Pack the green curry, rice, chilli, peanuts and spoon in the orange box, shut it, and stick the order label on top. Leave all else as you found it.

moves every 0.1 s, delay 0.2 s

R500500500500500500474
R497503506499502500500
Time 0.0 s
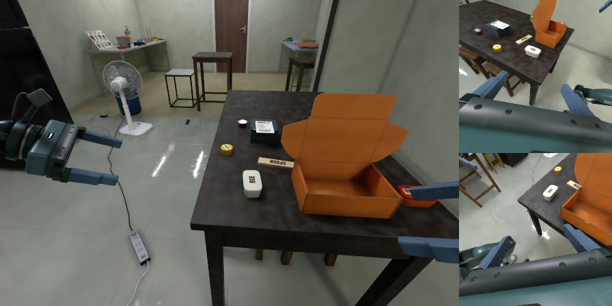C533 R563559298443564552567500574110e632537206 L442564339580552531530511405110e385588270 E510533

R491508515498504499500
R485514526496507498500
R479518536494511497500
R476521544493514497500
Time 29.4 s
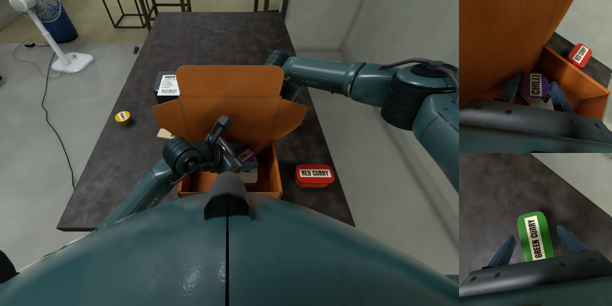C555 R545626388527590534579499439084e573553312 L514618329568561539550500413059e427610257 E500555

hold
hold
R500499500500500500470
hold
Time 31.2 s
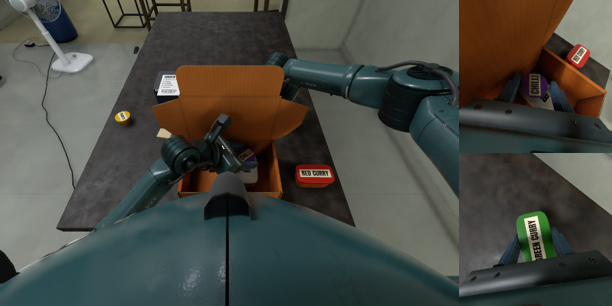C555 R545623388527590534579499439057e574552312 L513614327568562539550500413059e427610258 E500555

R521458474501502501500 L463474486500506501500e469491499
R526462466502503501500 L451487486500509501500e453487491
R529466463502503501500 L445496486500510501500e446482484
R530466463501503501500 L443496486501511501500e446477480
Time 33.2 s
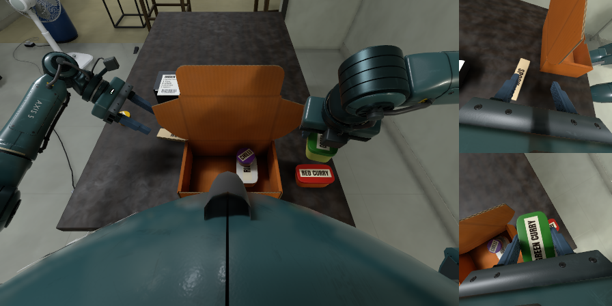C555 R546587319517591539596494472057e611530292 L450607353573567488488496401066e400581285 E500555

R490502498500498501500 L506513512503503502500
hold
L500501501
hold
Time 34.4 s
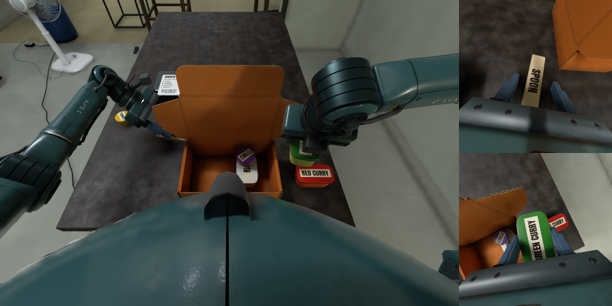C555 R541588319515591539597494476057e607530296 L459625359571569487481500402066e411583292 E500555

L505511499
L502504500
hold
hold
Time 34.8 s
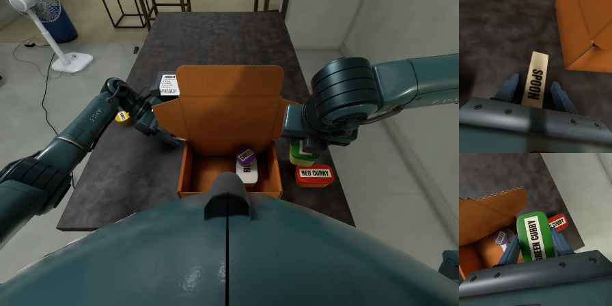C555 R541588319515591539597494476057e607530296 L461630358571569487481500402066e413584291 E500555

L500500500500500500469
hold
hold
hold
hold
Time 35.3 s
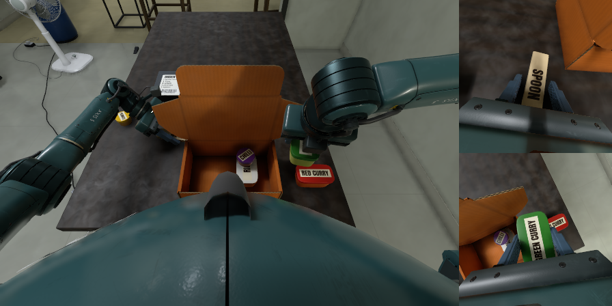C555 R541588319515591539597494476057e607530296 L461630358571570487482500402046e413584291 E500555

hold
hold
L500500500500500500497
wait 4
R490502501500499500500
R477506501500497500500
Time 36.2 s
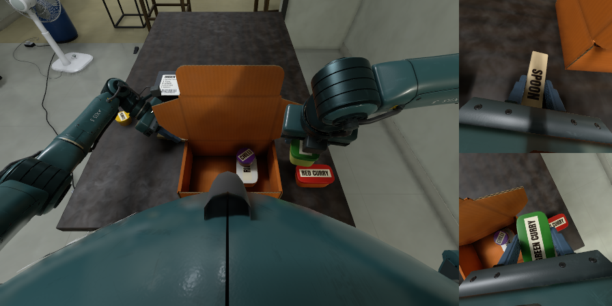C555 R541588319515591539597494476057e607530296 L461630358571570487482500402037e413584291 E500555

R462510502501495501500
R451512502501494502500e455505528
R446513502501493502500 Le503502499
R445514501501492502500 L500500500
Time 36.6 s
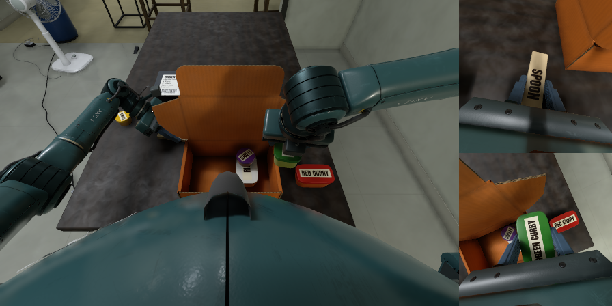C555 R527593320512591541598496481057e595533305 L461631358571570487482500402037e413585291 E500555

R446514502501492502500e450511517
R445512502501493502500e451506515
R447515502501493502500
R453517503501494502500
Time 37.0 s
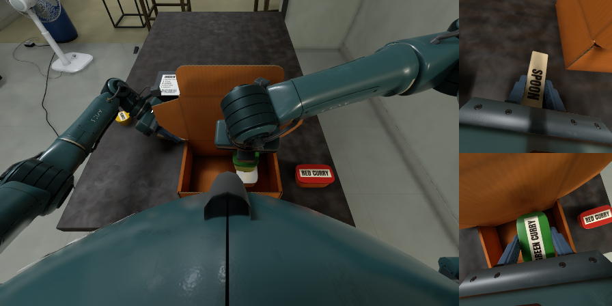C555 R504598321505590543600498492057e573536313 L461630358571570487482500402037e413585291 E500555

R467523504501495501500
R479531505501497501500
R491537506500498501500
R498541507
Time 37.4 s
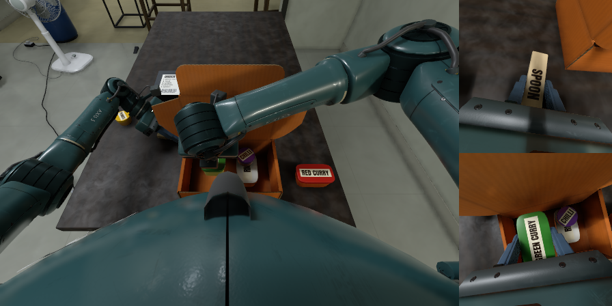C555 R489607322501590544600499499057e560543315 L461630358571570487482500402037e413585291 E500555

R501538506
R501531504
R501521502
R501512501
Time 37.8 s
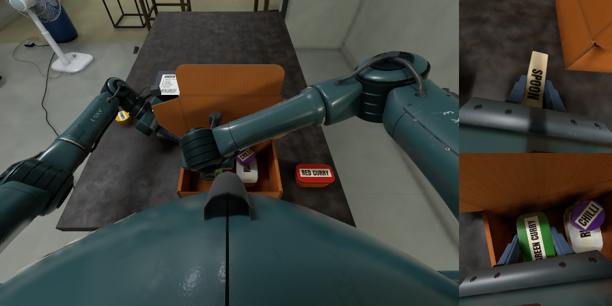C555 R488624325500590544600500500057e559552314 L461630358571570487482500402037e413585291 E500555

R501505500
hold
hold
R500500500
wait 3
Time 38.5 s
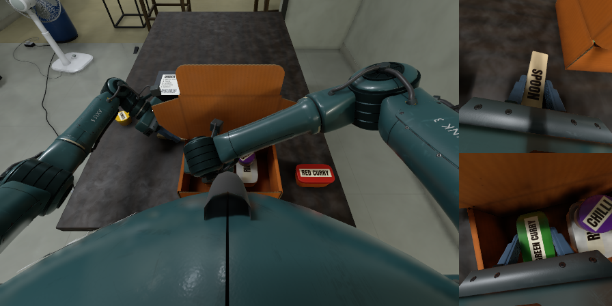C555 R488626325500590544600500500057e559553313 L461630358571570487482500402037e413585291 E500555

hold
hold
hold
hold
R500500500500500500512
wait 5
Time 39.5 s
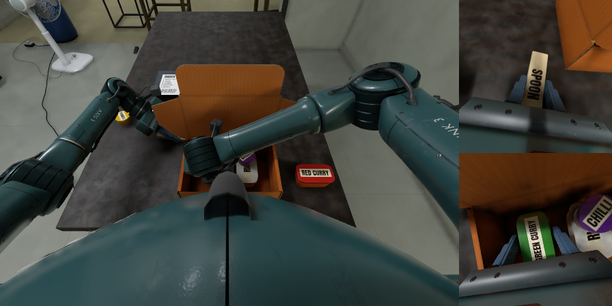C555 R488626325500590544600500500069e559553313 L461630358571570487482500402037e413585291 E500555

R500489498 L500488500
R500476495 L498475499
R501460493500499500500 L489465493500499501500
R504451493500498500461 L479464486500497502500
R515451497499492499500 L467470477499496504500
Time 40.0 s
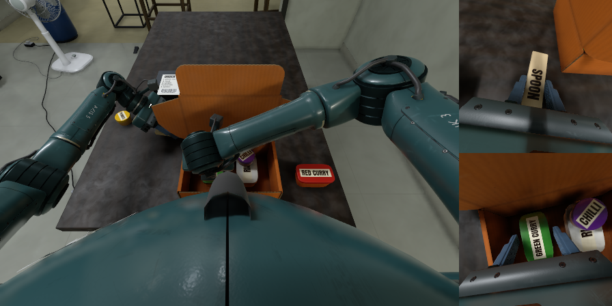C555 R488614323500590544600500501069e560549314 L458619356570570487483500402037e409584290 E500555

R526456503498486498500 L460478471499495505500
R534460507498482498500 L458482468498495505500
R536462508498481498500e554469487 L463483469498495504500e469495467
R537462509498480498500 L473485471499495503500
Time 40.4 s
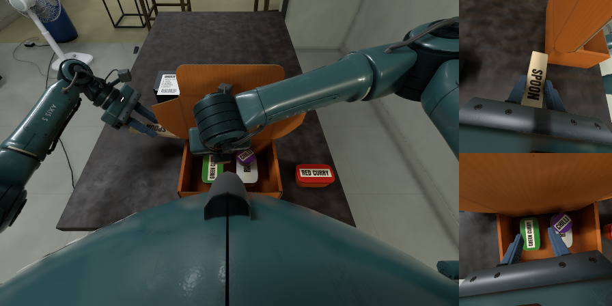C555 R499596324493591541598498521036e574537313 L442610345566575491490497401037e394582278 E500555

R538462509497480498500 L486488472499496502500
R540465509497480498500 L501491475499497501500
R541469509498480498500 L515493477500497500500
R544473510498479497500 L530496479
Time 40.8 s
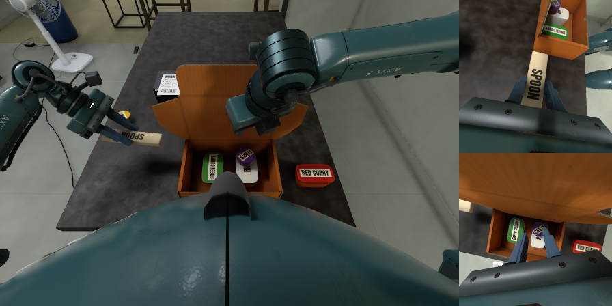C555 R513582327485592536589497545030e597527303 L438606335564577494495496400037e385580267 E500555

R546478510498479497500 L542498481501499498500
R547484511498480498500 L551500483501499497500
R550488511498480498500 L556500483500499497500e517518502
R552491510498480497500 L556500483501499497500e520519505
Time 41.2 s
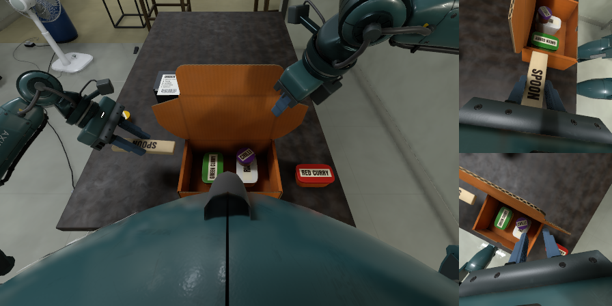C555 R532572331479594528572496569030e614526288 L454604326566575497498498400037e386584263 E500555

R552493511498480497500 L558501483501500497500e523520506
R542496509498483498500 L557501483501500497500e524519508
R530497506498487498500 L556500484501499497500e527518509
R516499503499493499500 L556501484501499497500e529519508
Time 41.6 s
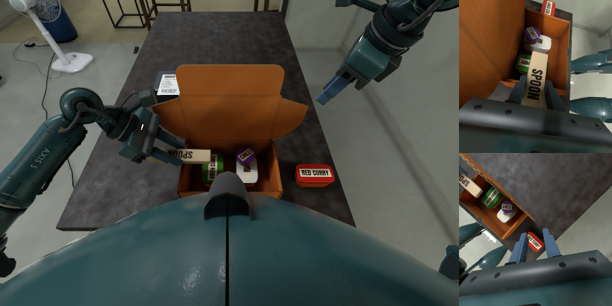C555 R552569335475595519551496586030e623529277 L477605318568573498498499400037e395592266 E500555

R506499501 L553503485501499497500e531518507
L542512491
L528522498500500498500
L513530505
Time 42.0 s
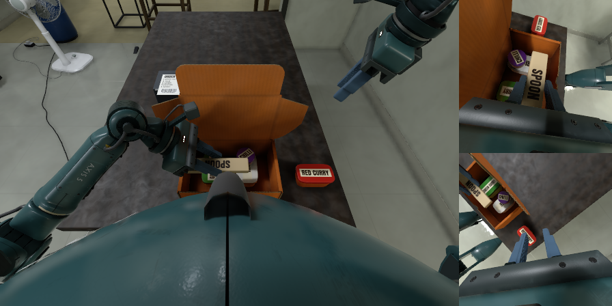C555 R557569336475595516546497589030e624529275 L498606312571570500500500400037e407599268 E500555

L504532507
L499524505
L499515502
hold
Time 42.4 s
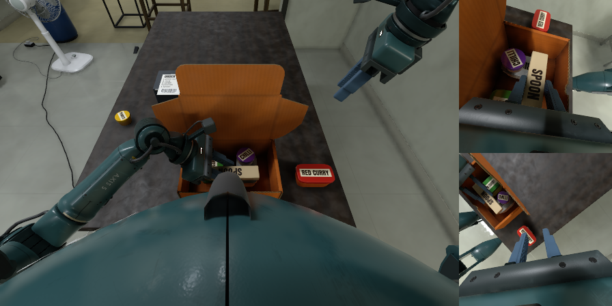C555 R557569336475595516546497589030e624529275 L502618314572569500500500400037e410601266 E500555

L500502500
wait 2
L500501500501500501510
hold
L500501500500500500500
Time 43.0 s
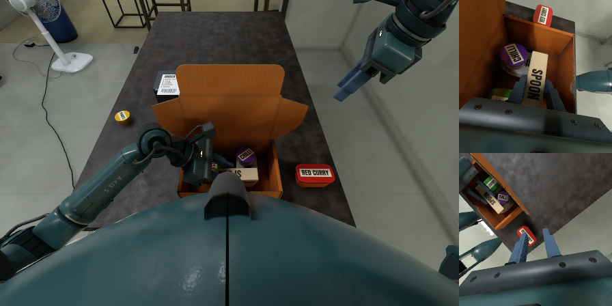C555 R557569336475595517546497589030e624529275 L502619315572569500500500400037e410601265 E500555

hold
hold
hold
L498487498
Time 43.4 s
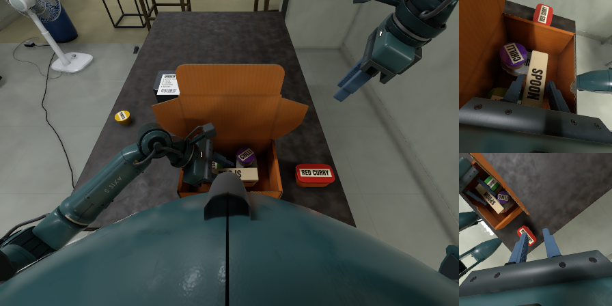C555 R557569336475595516546497589030e624529275 L502620314572569500500500400047e410602265 E500555

L495474497500499500500
L487464497500498500500
L477464498500497500531e485490501
L462474502500493501500
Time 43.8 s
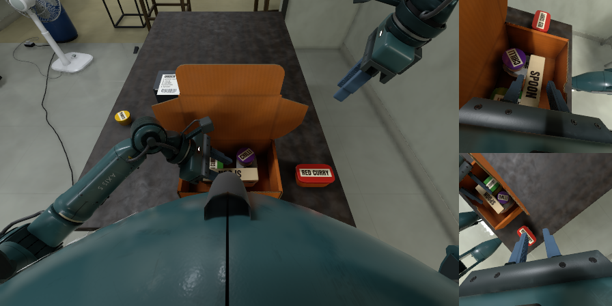C555 R557569336475595516546497589030e624529275 L498609313572569501502500400047e407599267 E500555

L449488505500490501500
L441495508500489501500
L441496509500489501500
L441497509500488501500e468479469
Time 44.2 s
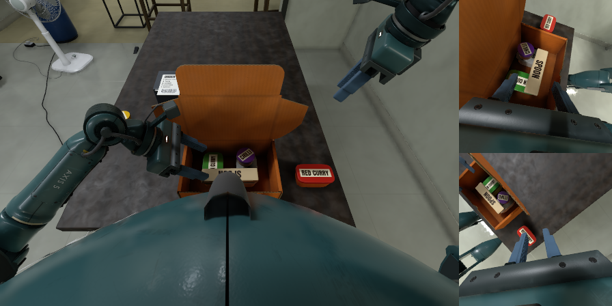C555 R557569336475595516546497589030e624529275 L480604316570570510513501401078e394593260 E500555

L441497509500488501500e472479469
L442497511500489501500e476478472
L445498514500489502500e481479478
L448500519500488501500e488485484
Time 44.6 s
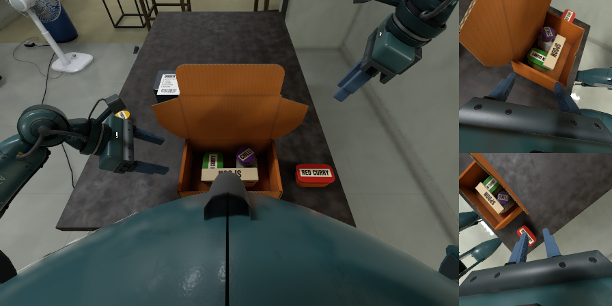C555 R557569336475595516546497589030e624529275 L456602320567571521530501405078e381584247 E500555

L451502524500488501500
L454504530500487501500
L458506535500487500500
L461508541500487500500
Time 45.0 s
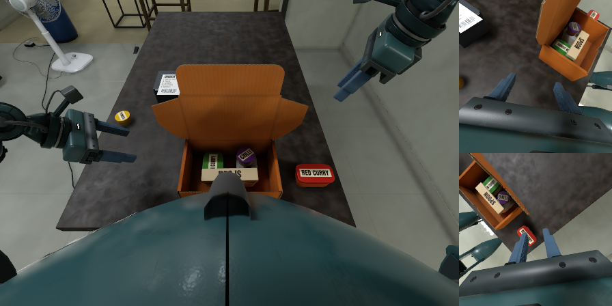C555 R557569336475595517546497589030e624529275 L435603330561572533546501411078e377579243 E500555

L465510545499488500500
L467510549500487500500
L468511549500487500500
L468511550500487500500e515507534
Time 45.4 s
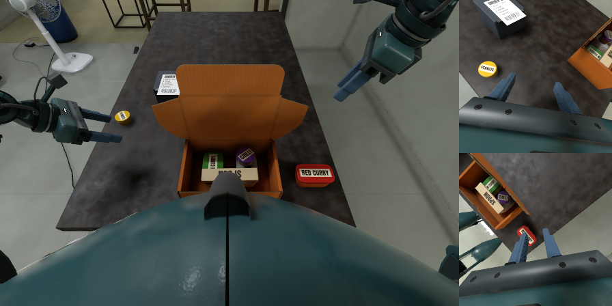C555 R557569336475595516546497589030e624529275 L418607351554572544563500422078e380580252 E500555

L469511549500487500500e516505535
L475509540500489500500e514502529
L482506528500492500500
L490503515
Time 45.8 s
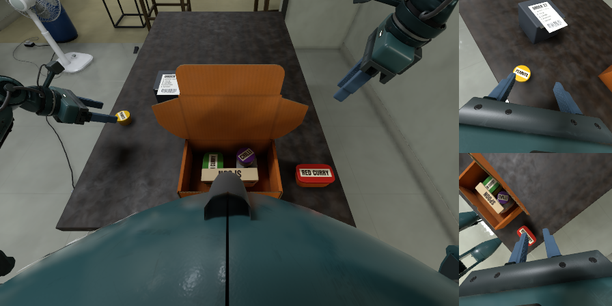C555 R557569336475595516546497589030e624529275 L408611368547572551574500433078e386582266 E500555

L497502505
hold
hold
hold
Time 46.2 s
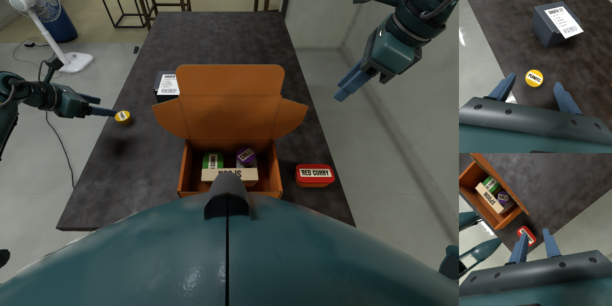C555 R557569336475595516546497589030e624529275 L405611372545572553576500435078e387582269 E500555

L502506503
L505513506
L510523510
L512529512
L511531511
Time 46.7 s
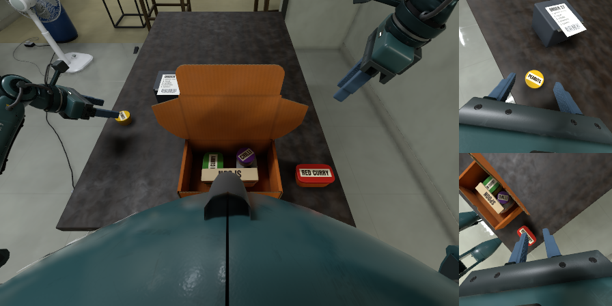C555 R557569336475595516546497589030e624529275 L407617374545572553576500435078e390583271 E500555

L508527510
L505519506
L504511504
hold
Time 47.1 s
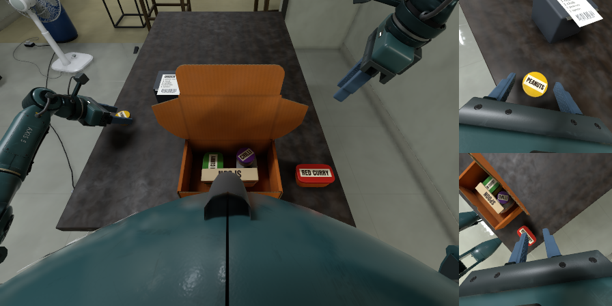C555 R557569336475595516546497589030e624529275 L411628378545572553576500435078e395586275 E500555

hold
hold
L500500500500499500469
hold
L500500500500500500500
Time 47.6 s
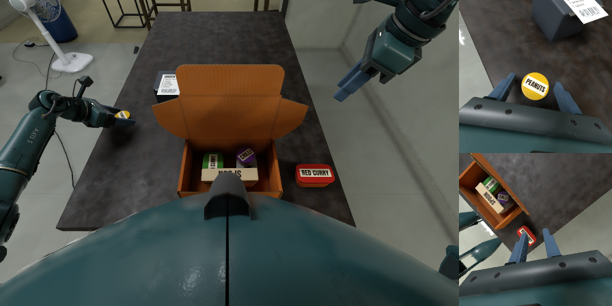C555 R557569336475595516546497589030e624529275 L411629379545572553577500436074e395586275 E500555

hold
hold
hold
hold
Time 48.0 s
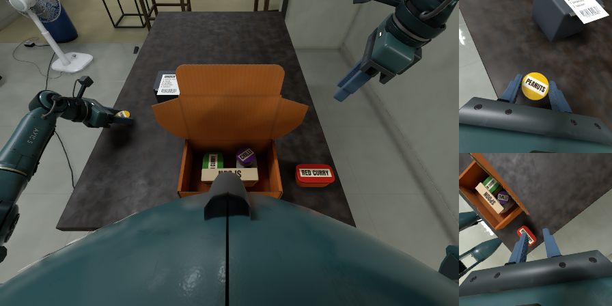C555 R557569336475595516546497589030e624529275 L411629379545572553577500436049e395586275 E500555

L500500500500500500497
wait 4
L500490500
L501479500
L505465499500499500500
L512459498500497500500e492495495
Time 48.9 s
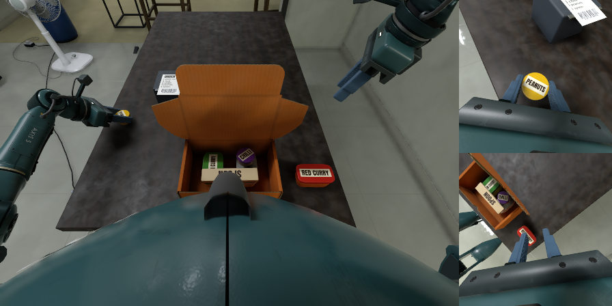C555 R557569336475595516546497589030e624529275 L411624379545572553577500436049e394585275 E500555

L523457496500494500500e495498494
L532461494500492500500e497500495
L536463494500492500500e500500499
L537464494500492500500e503501504
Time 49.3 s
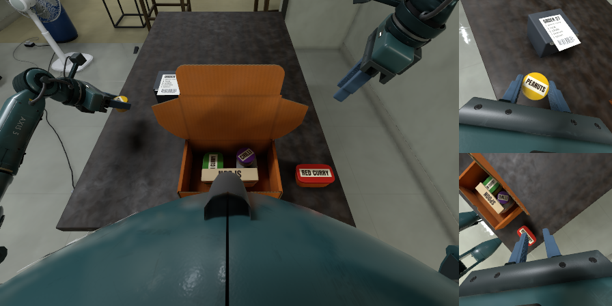C555 R557569336475595516546497589030e624529275 L420608377540572557581501442049e392584273 E500555

L538464494500491499500
L537465493500491499500
L529471495500493500500
L520480497500495500500
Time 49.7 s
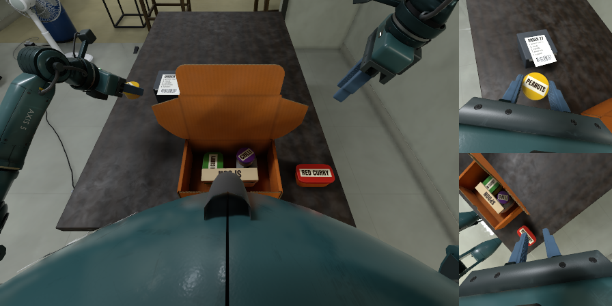C555 R557569336475595516546497589030e624529275 L435593374533572561588500452049e394584276 E500555

L510490498
L503497499
hold
hold
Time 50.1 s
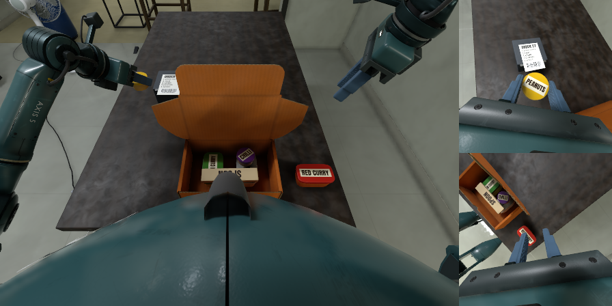C555 R557569336475595516546497589030e624529275 L441587373530572563590500456049e396583279 E500555

hold
hold
L500501500
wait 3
B496501500
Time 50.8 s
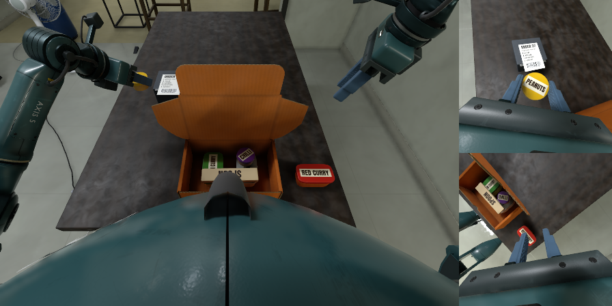C555 R557569336475595516546497589030e624529275 L441588373530572563590500456049e396583279 E500555

B485503500
B469505501
B455507501
B446509501
B443510501
